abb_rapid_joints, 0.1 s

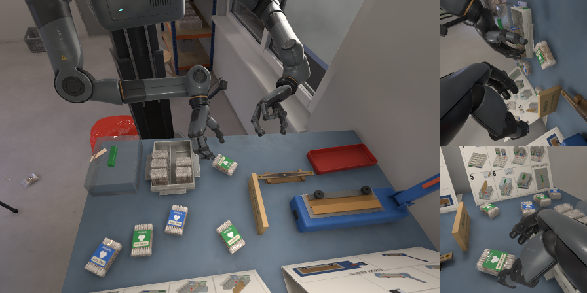R joints 29 17 -73 95 -20 -95 152, 525 28 77, 57 29 -77, 47 -88 1, 60, tips 17 8 124, 27 85 125, 6 85 124, -13 40 66. L joints 17 59 -26 104 117 -40 -137, 601 177 153, 82 -38 -43, 43 90 1, 52, tips 17 -12 124, 27 -81 125, 6 -81 125, -13 -40 67. Torso joints 774. Camera 869 -224 617, -49 39 -78, 53 84 8
T_ROB_R: MoveAbsJ [29.2,16.6,-72.5,94.8,-19.9,-95.2,152.0], vmax, fine, tool0;
T_ROB_R: g_MoveTo 60.2;
T_ROB_R: Set_thumb [16.6,8.3,123.7];
T_ROB_R: Set_index [27.0,84.8,124.5];
T_ROB_R: Set_middle [5.6,85.2,124.5];
T_ROB_R: Set_ring [-13.1,40.1,66.5];
T_ROB_L: MoveAbsJ [17.1,59.1,-25.5,103.7,116.7,-40.5,-137.3], vmax, fine, tool0;
T_ROB_L: g_MoveTo 52.0;
T_ROB_L: Set_thumb [16.9,-12.1,123.6];
T_ROB_L: Set_index [26.6,-80.6,124.9];
T_ROB_L: Set_middle [5.6,-80.6,124.8];
T_ROB_L: Set_ring [-13.1,-40.4,66.7];
Set_torso [773.6];

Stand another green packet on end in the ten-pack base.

T_ROB_R: MoveAbsJ [28.9,15.9,-72.7,91.9,-19.9,-92.9,153.2], vmax, fine, tool0;
T_ROB_R: Set_thumb [16.7,8.2,123.7];
T_ROB_R: Set_index [26.6,84.4,124.5];
T_ROB_R: Set_middle [5.6,85.5,124.5];
T_ROB_R: Set_ring [-13.2,40.3,66.3];
T_ROB_L: MoveAbsJ [17.1,59.1,-25.5,103.7,116.7,-40.5,-137.4], vmax, fine, tool0;
T_ROB_L: g_MoveTo 52.6;
T_ROB_L: Set_thumb [16.8,-12.1,123.6];
T_ROB_L: Set_index [26.4,-80.8,124.9];
T_ROB_L: Set_middle [5.6,-80.7,124.8];
T_ROB_L: Set_ring [-13.2,-40.6,66.2];
